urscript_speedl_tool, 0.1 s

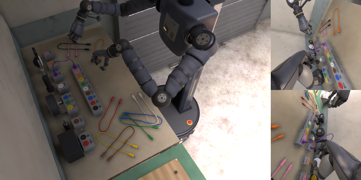R -385 1044 1100, -60 80 -7, 12 0 -99, 11, tips 17 29 106, 17 66 108, 6 43 74, -10 41 66, -21 39 60. L -204 1001 845, -41 82 -39, 69 0 -73, 11, tips 17 -28 107, 18 -65 108, 6 -43 74, -10 -40 66, -21 -39 60. Base. Camera 1214, 0 82 57, 100 0 0

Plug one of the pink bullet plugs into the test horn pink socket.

speedl(in_tool([0.020, -0.034, 0.059, 0.39, 0.68, 0.74]), a=5) # right
rq_move(227) # right
set_thumb([0.000, 0.000, 0.000]) # right
set_index([0.000, 0.000, 0.000]) # right
set_middle([0.000, 0.000, 0.000]) # right
set_ring([0.000, 0.000, 0.000]) # right
set_little([0.000, 0.000, 0.000]) # right
speedl(in_tool([0.000, 0.000, 0.000, 0.00, 0.00, 0.00]), a=5) # left
rq_move(226) # left
set_thumb([0.000, 0.000, 0.000]) # left
set_index([0.000, 0.000, 0.000]) # left
set_middle([0.000, 0.000, 0.000]) # left
set_ring([0.000, 0.000, 0.000]) # left
set_little([0.000, 0.000, 0.000]) # left
set_base([0.000, 0.000, 0.00])
